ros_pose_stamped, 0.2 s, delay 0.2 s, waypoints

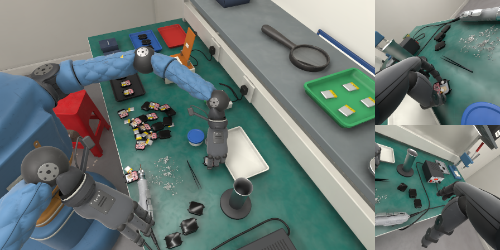R 595 -34 198, 0 0 -100, 100 0 0, 96, tips 17 -13 122, 29 106 124, 6 107 125, -18 107 121. L 708 285 17, 1 -2 -100, -42 91 -2, 19, tips 16 -21 123, 25 -69 125, 6 -44 72, -13 -40 64. Camera 791 -137 760, -24 57 -79, 92 39 0
right_pose: {position: {x: 0.5947, y: -0.0343, z: 0.1982}, orientation: {x: -0.707, y: -0.707, z: 0.001, w: 0.000}}
right_gripper: {position: 0.0960}
right_thumb: {thumb_x: 0.0168, thumb_y: -0.0126, thumb_z: 0.1220}
right_index: {index_x: 0.0291, index_y: 0.1059, index_z: 0.1235}
right_middle: {middle_x: 0.0056, middle_y: 0.1069, middle_z: 0.1246}
right_ring: {ring_x: -0.0180, ring_y: 0.1068, ring_z: 0.1211}
left_pose: {position: {x: 0.7085, y: 0.2851, z: 0.0167}, orientation: {x: -0.217, y: 0.976, z: -0.011, w: 0.001}}
left_gripper: {position: 0.0190}
left_thumb: {thumb_x: 0.0161, thumb_y: -0.0208, thumb_z: 0.1232}
left_index: {index_x: 0.0255, index_y: -0.0686, index_z: 0.1246}
left_middle: {middle_x: 0.0056, middle_y: -0.0440, middle_z: 0.0718}
left_ring: {ring_x: -0.0132, ring_y: -0.0403, ring_z: 0.0635}

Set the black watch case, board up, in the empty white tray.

right_pose: {position: {x: 0.5950, y: -0.0338, z: 0.1986}, orientation: {x: -0.707, y: -0.707, z: 0.001, w: 0.000}}
left_pose: {position: {x: 0.7086, y: 0.2850, z: 0.0247}, orientation: {x: -0.210, y: 0.978, z: -0.011, w: 0.002}}
left_gripper: {position: 0.0047}
left_thumb: {thumb_x: 0.0176, thumb_y: -0.0344, thumb_z: 0.1205}
left_index: {index_x: 0.0245, index_y: -0.0553, index_z: 0.1210}
left_middle: {middle_x: 0.0056, middle_y: -0.0440, middle_z: 0.0676}
left_ring: {ring_x: -0.0132, ring_y: -0.0404, ring_z: 0.0597}
